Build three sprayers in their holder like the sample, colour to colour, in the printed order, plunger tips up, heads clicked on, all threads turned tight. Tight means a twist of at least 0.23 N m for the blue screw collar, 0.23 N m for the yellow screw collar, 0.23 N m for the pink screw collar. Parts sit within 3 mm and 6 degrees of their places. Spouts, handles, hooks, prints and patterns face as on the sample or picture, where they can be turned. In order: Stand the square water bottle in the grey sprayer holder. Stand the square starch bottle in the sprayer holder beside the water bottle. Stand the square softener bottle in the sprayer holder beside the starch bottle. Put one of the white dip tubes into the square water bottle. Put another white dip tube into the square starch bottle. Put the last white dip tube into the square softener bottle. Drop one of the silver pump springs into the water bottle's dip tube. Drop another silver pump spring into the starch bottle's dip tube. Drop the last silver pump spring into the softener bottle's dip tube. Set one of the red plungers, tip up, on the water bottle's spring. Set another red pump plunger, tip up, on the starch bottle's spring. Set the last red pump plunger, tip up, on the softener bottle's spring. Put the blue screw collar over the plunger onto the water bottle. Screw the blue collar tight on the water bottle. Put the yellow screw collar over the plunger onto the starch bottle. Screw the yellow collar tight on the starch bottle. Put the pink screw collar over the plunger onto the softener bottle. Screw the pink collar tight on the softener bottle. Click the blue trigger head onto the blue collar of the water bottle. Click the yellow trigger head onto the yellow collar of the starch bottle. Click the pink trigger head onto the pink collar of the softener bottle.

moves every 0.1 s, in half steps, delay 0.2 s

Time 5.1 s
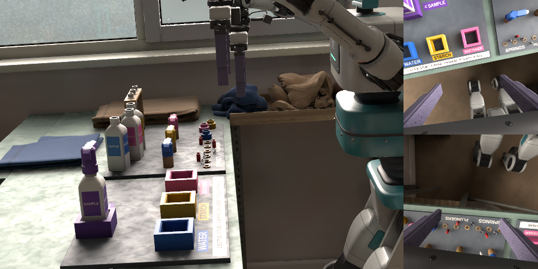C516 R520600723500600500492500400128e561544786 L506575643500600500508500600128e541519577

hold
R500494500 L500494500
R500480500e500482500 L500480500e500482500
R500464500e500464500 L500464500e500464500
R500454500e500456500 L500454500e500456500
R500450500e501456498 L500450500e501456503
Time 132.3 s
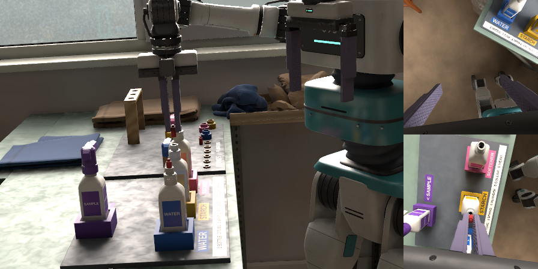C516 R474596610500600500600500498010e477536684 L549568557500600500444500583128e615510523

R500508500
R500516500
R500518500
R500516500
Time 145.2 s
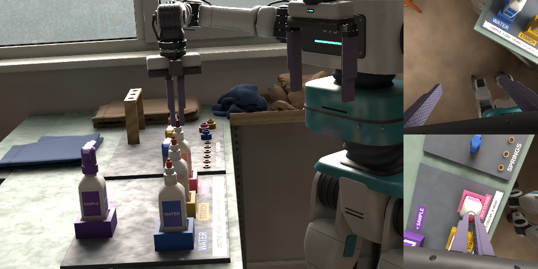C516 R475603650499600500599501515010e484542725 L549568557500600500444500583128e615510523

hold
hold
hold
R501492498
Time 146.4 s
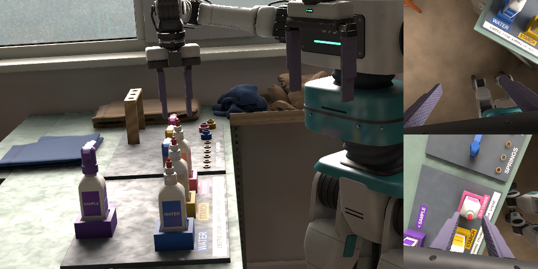C516 R475598652500600500599500516049e485541725 L549568557500600500444500583128e615510523

R504488518
R507498550501496498500
R510508584500494500500
R514520601500494500500
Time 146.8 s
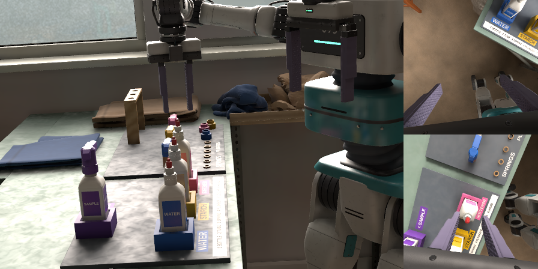C516 R476595654500600500599500517049e486541728 L549568557500600500444500583128e615510523

R515526604500492500500
R514528601503492499500
R514530601503494499500
R514530601500494500500e597536561
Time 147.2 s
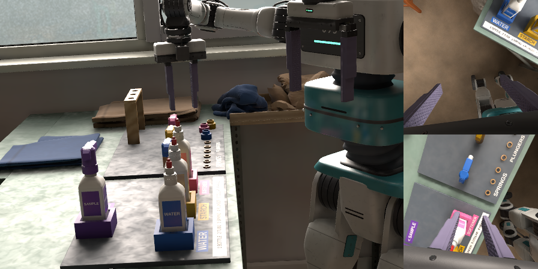C516 R479599678500600499597500523049e500547746 L549568557500600500444500583128e615510523

R514530603500492500500e600538553
R514528601502492501500e599534543
R516528602503494499500
R516530602503494499500e602506529
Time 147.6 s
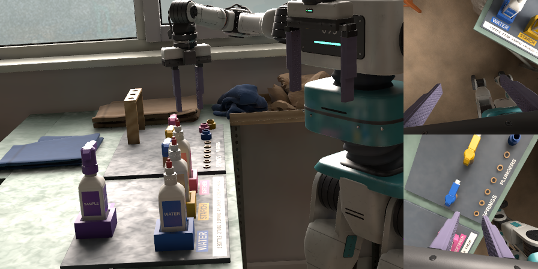C516 R482605697500600499596500527049e521554760 L549568557500600500444500583128e615511523

R514530603502492501500
R512528602502492501500
R514528603502492501500
R514530601500492500500e573510499
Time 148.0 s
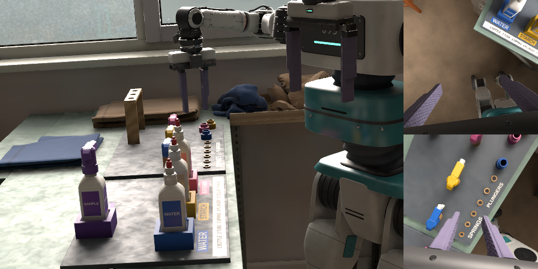C516 R486613723500600499594500533049e544557766 L549568557500600500444500583128e615511523

R514530601500492500500e557510495
R512532600502492501500e551508495
R514538597502494501500
R511548581502494501500
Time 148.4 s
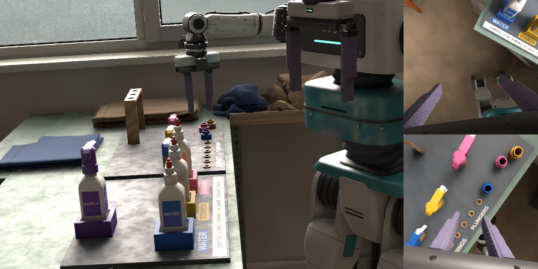C516 R489619745500600499592500539049e560559766 L549568557500600500444500583128e615510523

R510556561502494501500
R503552533
R500540511502498501500e501512498
R499522502
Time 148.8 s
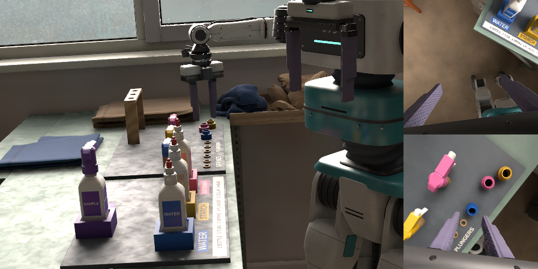C516 R492630761500600499591500542049e567560765 L549568557500600500444500583128e615510523

hold
hold
hold
R500510500
R500524500
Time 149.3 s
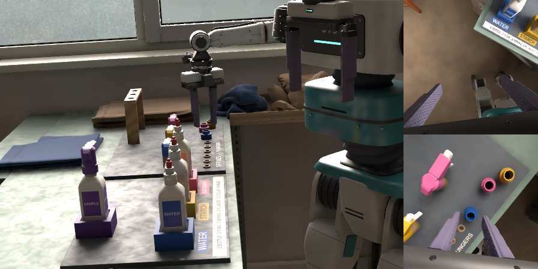C516 R492634762500600500590500543049e567561765 L549568557500600500444500583128e615510523

R499536497
R499540497
R500532500e494514498
R500522500
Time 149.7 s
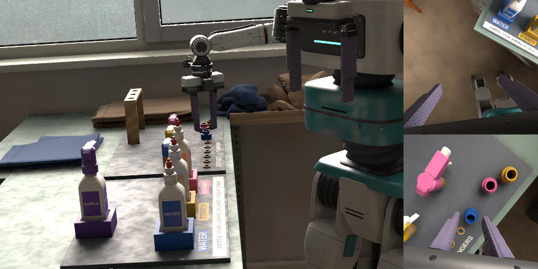C516 R492639762500600500590500543049e566562765 L549568557500600500444500583128e615510523

hold
R500502500
hold
hold
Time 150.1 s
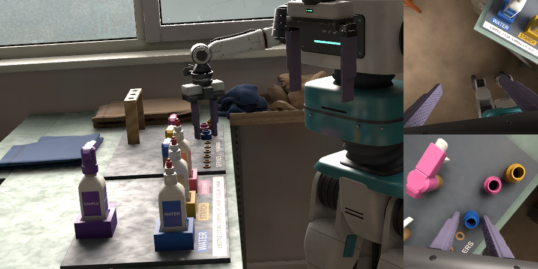C516 R492644761500600500590500543049e566564764 L549568557500600500444500583128e615510523

R500500500500500500477
hold
hold
hold
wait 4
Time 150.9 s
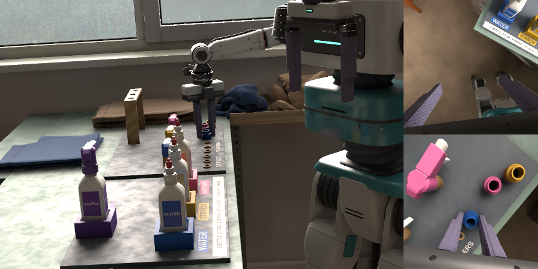C516 R492644761500600500590500543033e566564764 L549568557500600500444500583128e615510523

R500486500500498500490
R499470497500496500500
R499450480500490500500
R497438456500482500500e497484503
R495438432501476498500e488492504
